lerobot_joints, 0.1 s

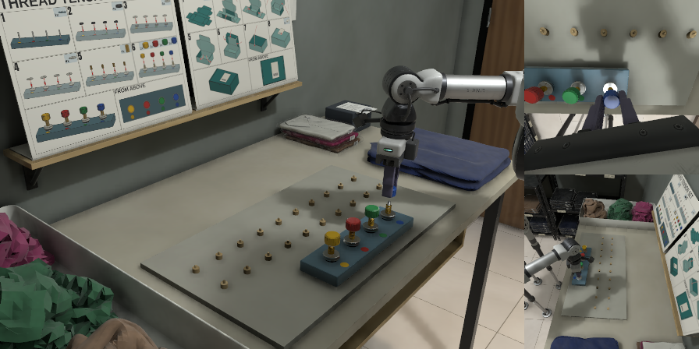R joints 81 90 -87 133 -89 92 -151, 581 -85 108, 1 0 -100, 40 -92 1, 26. Torso joints 637. Base. Camera -42 793 597, 70 -59 -40, -64 -77 0
{"j1.pos": 80.7, "j2.pos": 89.8, "j3.pos": -87.4, "j4.pos": 133.4, "j5.pos": -89.0, "j6.pos": 91.7, "j7.pos": -150.7, "grip.pos": 24, "t1.pos": 637.1, "forward.pos": 0.0, "left.pos": 0.0, "turn_left.pos": 0.0}

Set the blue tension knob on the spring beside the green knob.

{"j1.pos": 80.8, "j2.pos": 89.5, "j3.pos": -88.0, "j4.pos": 134.2, "j5.pos": -89.5, "j6.pos": 91.4, "j7.pos": -154.1, "grip.pos": 15, "t1.pos": 637.1, "forward.pos": 0.0, "left.pos": 0.0, "turn_left.pos": 0.0}
